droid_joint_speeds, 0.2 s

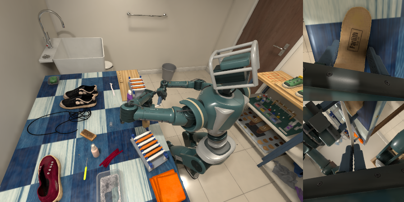R joints 63 3 -80 60 -40 77 -159, 367 157 816, -68 69 -24, -14 -44 -89, 5. L joints 97 63 -116 121 89 -85 -157, 330 296 755, -21 14 -97, 55 83 0, 60. Torso joints 267. Base. Camera -219 695 1594, 57 -45 -69, -54 -84 10

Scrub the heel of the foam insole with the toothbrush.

[-0.08, 0.44, 0.02, 0.55, -0.03, -0.08, 0.08, 1.00, 0.00, 0.00, 0.00, 0.00, 0.00, 0.00, 0.00, 0.50, 0.000, 0.000, 0.000, 0.00]
